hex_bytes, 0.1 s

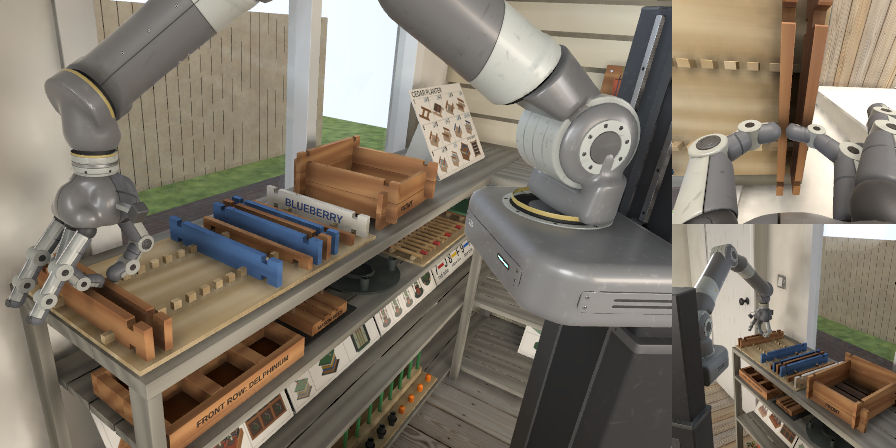R -330 389 642, -3 100 -4, -59 -5 -81, 5, tips 0 -16 158, 30 112 167, 0 13 161, -30 112 167. Base. Camera 448, 2 39 92, 100 -6 0

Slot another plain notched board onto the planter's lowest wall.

800800800800800800FFF8008008008007E28178008008008007E4816800800800
